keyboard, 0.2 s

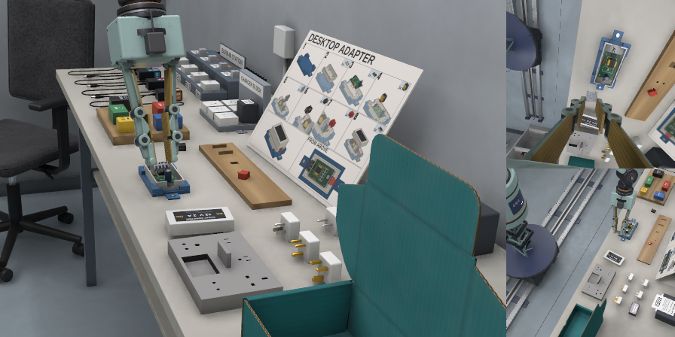R -153 426 1201, 17 92 -34, 89 1 45, 27. Camera 525, 1 35 94, 100 -4 0

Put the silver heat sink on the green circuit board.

> a2 r1 w23 k10 e1 l5 x9
